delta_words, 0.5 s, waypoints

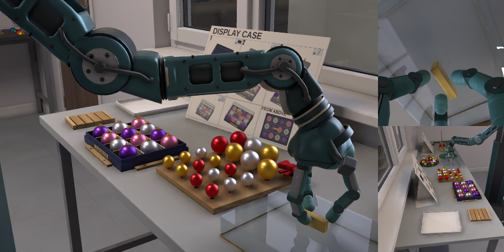R 198 380 653, 0 100 0, -92 0 38, 32, tips 0 -25 152, 21 12 152, -21 12 152. Base. Camera 449, -1 33 94, 100 3 0

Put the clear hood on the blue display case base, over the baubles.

R down 7 tipaway 0 close 6t500505500i496498500m504498500 B500500500
